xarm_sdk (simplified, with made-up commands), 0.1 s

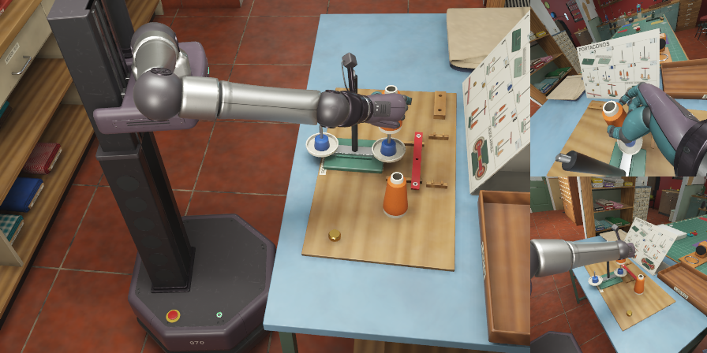R 615 -115 208, 14 77 -62, 98 -18 0, 26, tips 15 18 124, 16 73 125, 6 45 63, -10 42 56, -22 42 51. Base. Camera 465 -1248 1186, -10 68 -73, 99 3 -11
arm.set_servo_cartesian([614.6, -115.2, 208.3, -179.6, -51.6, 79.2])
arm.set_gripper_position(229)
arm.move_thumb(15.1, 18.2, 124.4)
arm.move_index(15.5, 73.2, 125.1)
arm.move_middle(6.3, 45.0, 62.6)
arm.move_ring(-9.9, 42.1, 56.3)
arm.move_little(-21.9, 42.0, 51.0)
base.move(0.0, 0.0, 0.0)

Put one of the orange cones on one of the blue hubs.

arm.set_servo_cartesian([614.8, -115.5, 204.9, -179.5, -51.7, 79.3])
arm.set_gripper_position(94)
arm.move_thumb(16.1, 34.5, 121.6)
arm.move_index(17.2, 57.6, 121.7)
arm.move_middle(6.3, 45.0, 62.5)
arm.move_ring(-10.4, 41.6, 56.8)
arm.move_little(-21.5, 42.1, 51.1)
